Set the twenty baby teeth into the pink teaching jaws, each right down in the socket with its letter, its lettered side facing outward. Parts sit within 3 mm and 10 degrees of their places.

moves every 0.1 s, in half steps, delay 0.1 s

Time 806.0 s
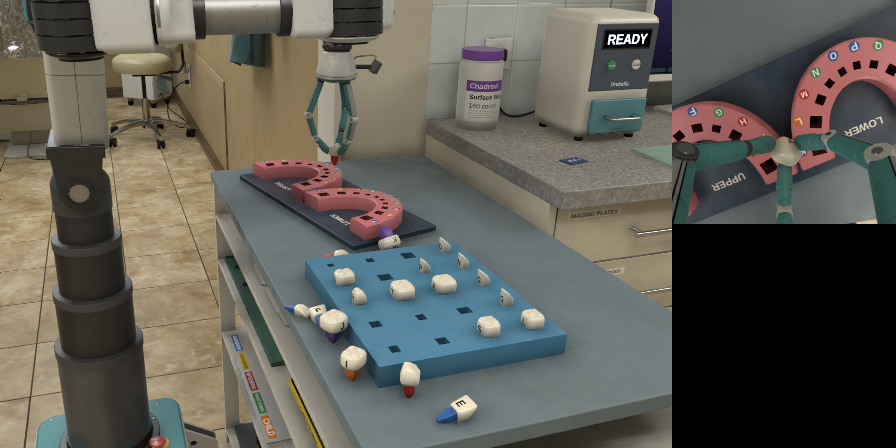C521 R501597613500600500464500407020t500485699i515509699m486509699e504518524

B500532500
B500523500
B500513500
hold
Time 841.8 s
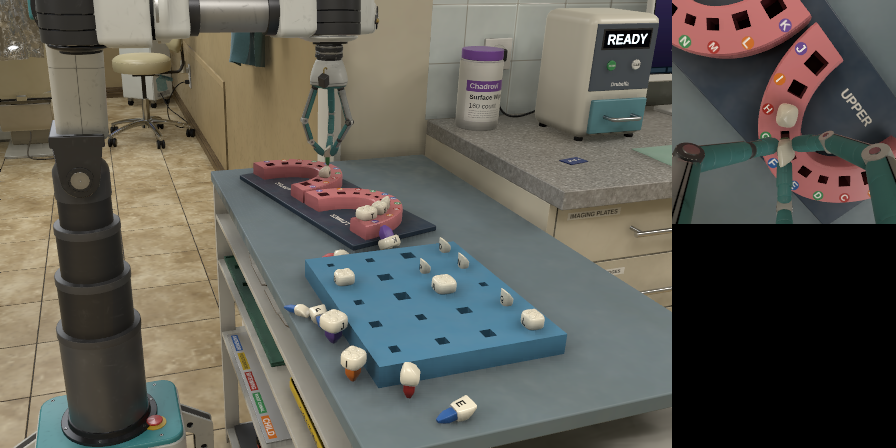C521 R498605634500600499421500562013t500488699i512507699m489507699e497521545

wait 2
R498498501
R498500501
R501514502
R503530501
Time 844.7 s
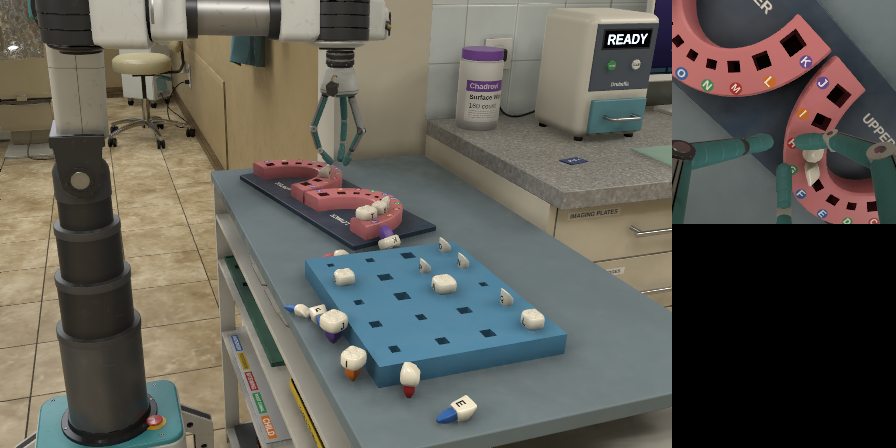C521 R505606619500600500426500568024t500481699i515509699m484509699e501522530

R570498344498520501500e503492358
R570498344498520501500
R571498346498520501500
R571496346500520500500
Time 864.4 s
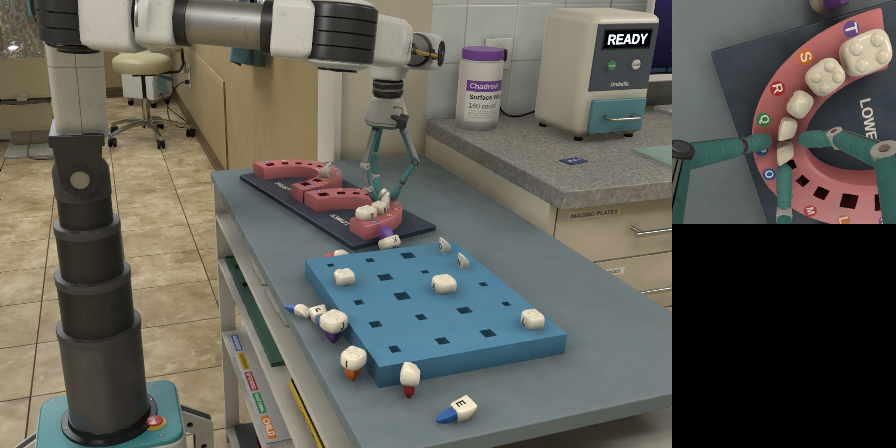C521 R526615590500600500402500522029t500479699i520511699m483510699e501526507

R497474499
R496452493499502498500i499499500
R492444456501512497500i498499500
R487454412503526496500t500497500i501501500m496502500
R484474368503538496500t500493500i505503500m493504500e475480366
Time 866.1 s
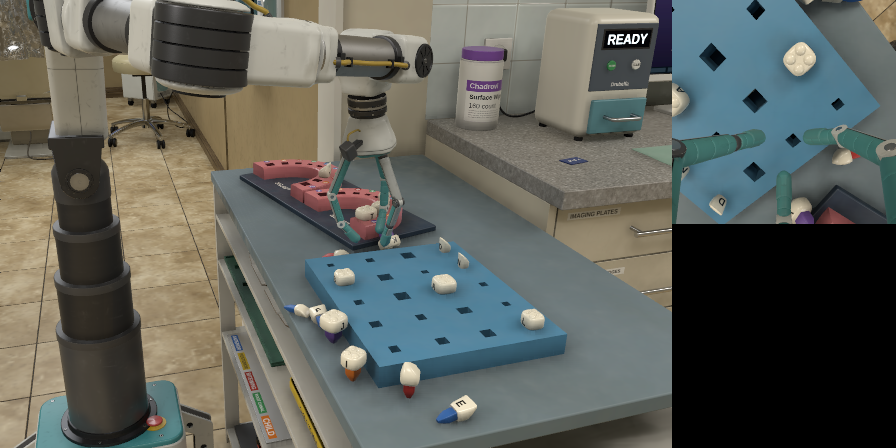C521 R517607510509600505447501585042t500472699i524514699m476514699e456521434

R478496332505548497500
R479496334505548497500
R479496334505548497500
R479496334506548499500
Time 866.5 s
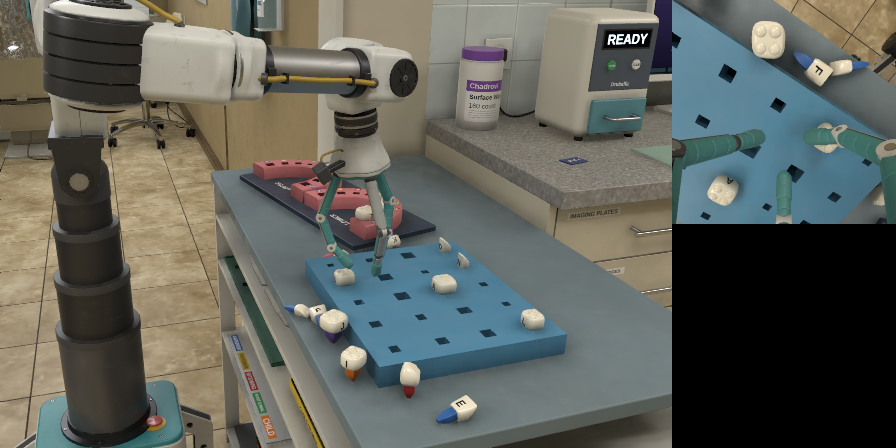C521 R513607484512599506470498595042t500472699i524514699m476514699e433522424

R479498334508546498500e381510469
R480498340508544498500e395514477
R481500351507542496500e408516486
R482504382505534497500e434510492
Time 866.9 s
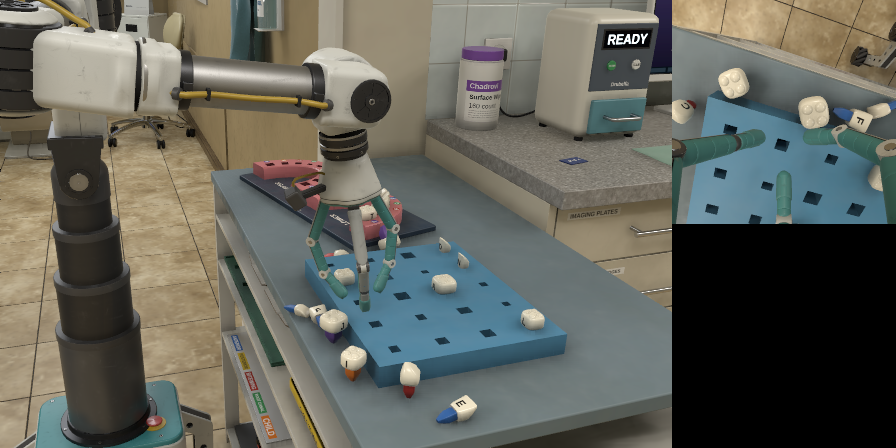C521 R510607461514599507492494600042t500472699i524514699m476514699e419523420

R487510416504524498500
R492510452502514499500
hold
hold
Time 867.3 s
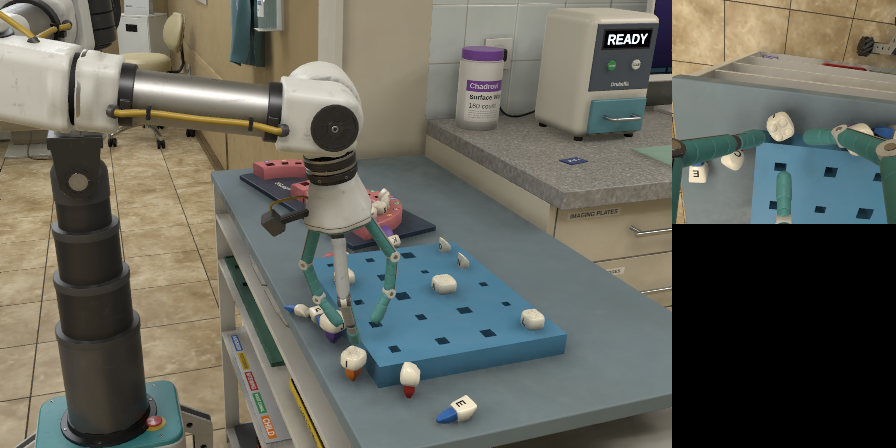C521 R508609444516598507508491599042t500472699i524514699m476514699e410524419

hold
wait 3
R497496504
R498496505
hold
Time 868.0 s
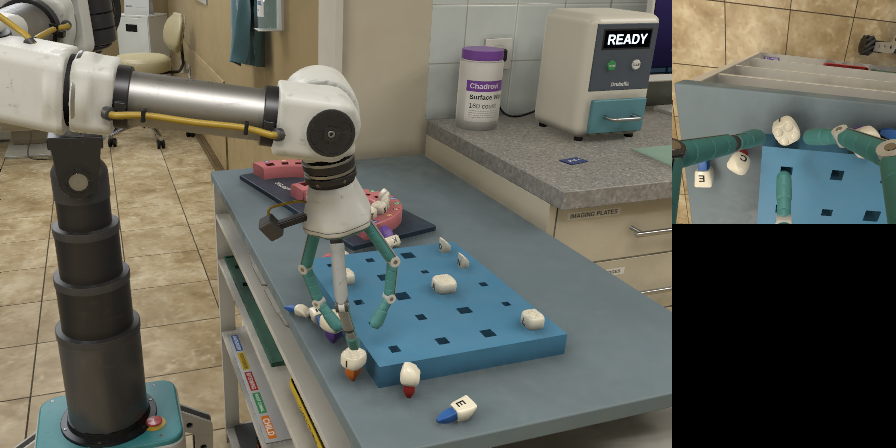C521 R508609443516598507509491599042t500472699i524514699m476514699e410524419

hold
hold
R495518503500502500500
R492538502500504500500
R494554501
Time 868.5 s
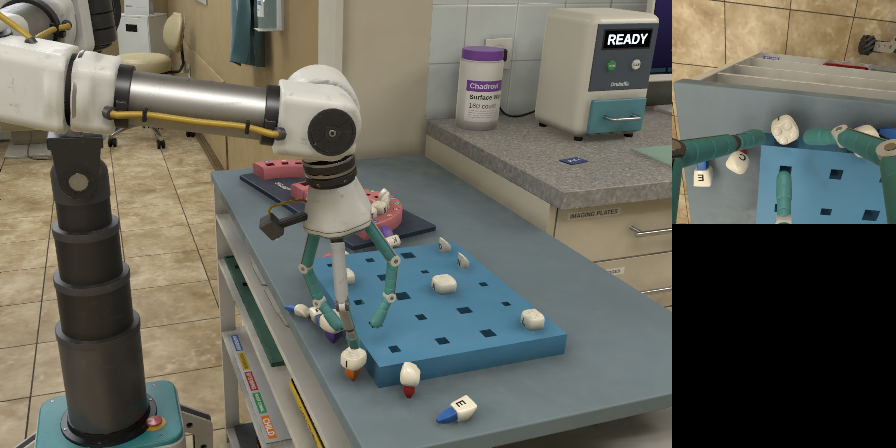C521 R508609444516598507509491599042t500472699i524514699m476514699e410524419

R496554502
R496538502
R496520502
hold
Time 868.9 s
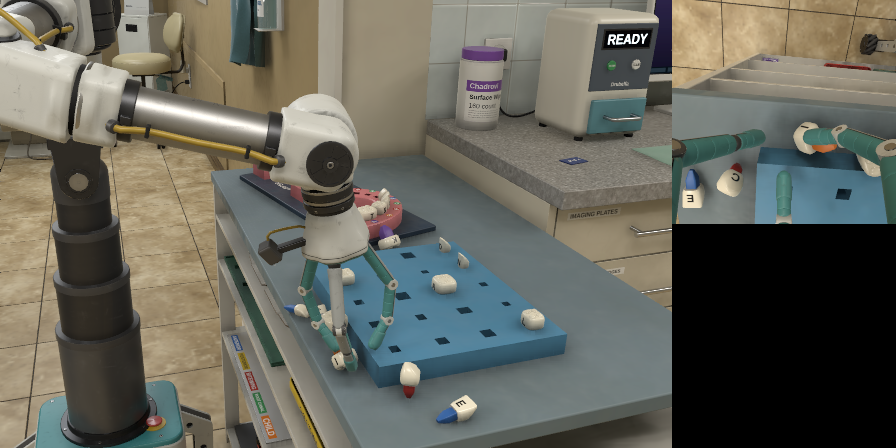C521 R508618444516598507511491599042t500472699i524514699m476514699e411523420

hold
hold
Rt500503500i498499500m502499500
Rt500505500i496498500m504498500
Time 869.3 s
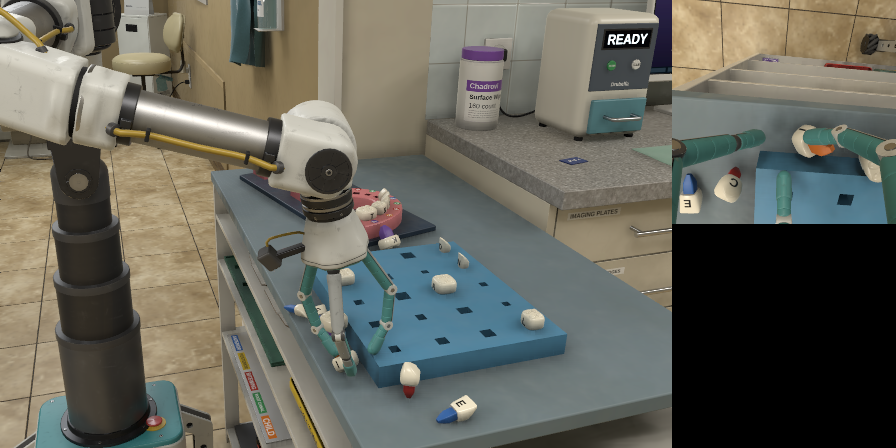C521 R507619444516598507511491599042t500472699i524514699m476514699e411523420

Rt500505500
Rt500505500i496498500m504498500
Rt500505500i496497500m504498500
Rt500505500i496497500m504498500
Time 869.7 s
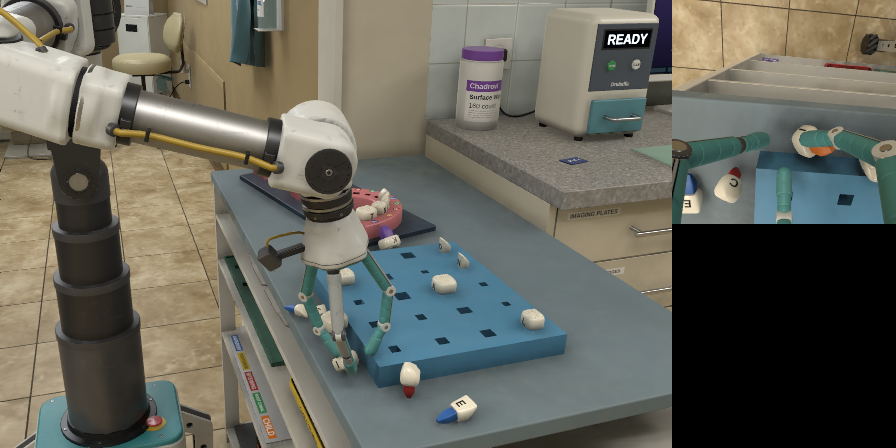C521 R507619444516598507511491599033t500478699i520512699m480512699e411523420

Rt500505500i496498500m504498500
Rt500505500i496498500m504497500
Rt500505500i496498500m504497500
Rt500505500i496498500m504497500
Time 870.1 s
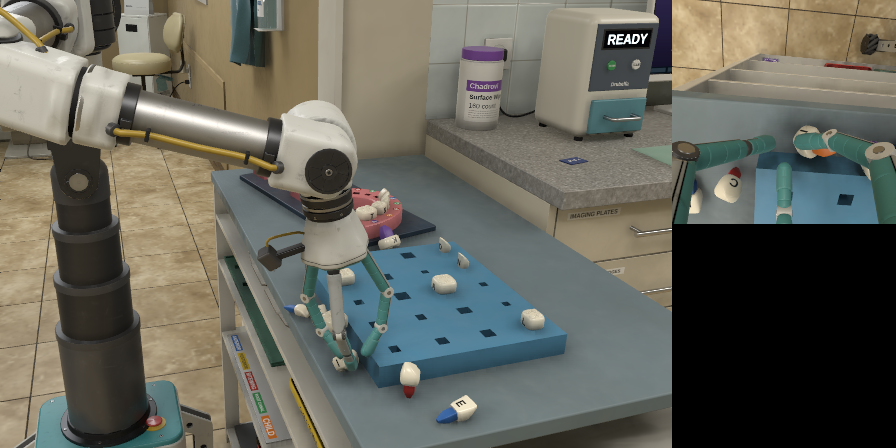C521 R507619444516598507511491599019t500486699i515508699m486508699e411523420

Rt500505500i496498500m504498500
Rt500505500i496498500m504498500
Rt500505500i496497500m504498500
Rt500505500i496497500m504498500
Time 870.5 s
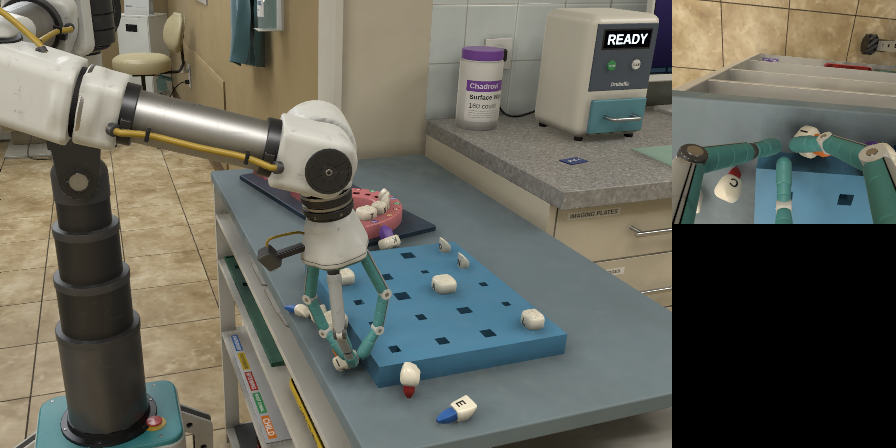C521 R507619444516598507511491599009t500491699i510506699m490506699e411523420

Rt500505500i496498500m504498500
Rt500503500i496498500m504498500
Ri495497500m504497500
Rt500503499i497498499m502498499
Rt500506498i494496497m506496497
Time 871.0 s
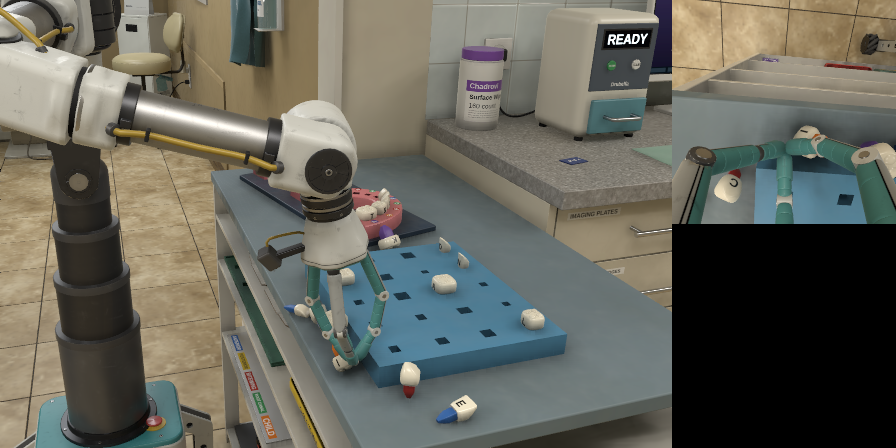C521 R507619444516598507511491599000t500495700i506504700m494504700e411523420

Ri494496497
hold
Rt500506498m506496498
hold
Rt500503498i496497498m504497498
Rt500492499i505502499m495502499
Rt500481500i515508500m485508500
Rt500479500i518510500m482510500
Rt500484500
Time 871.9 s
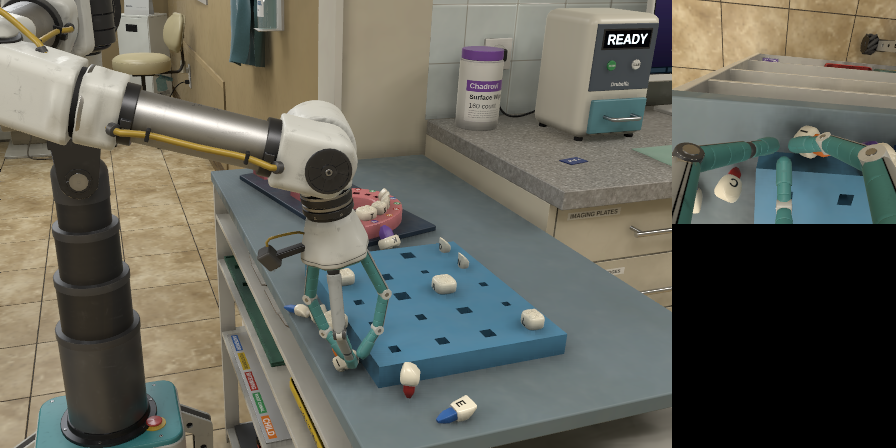C521 R507619444516598507511491599020t500483700i514508699m486508699e411523420

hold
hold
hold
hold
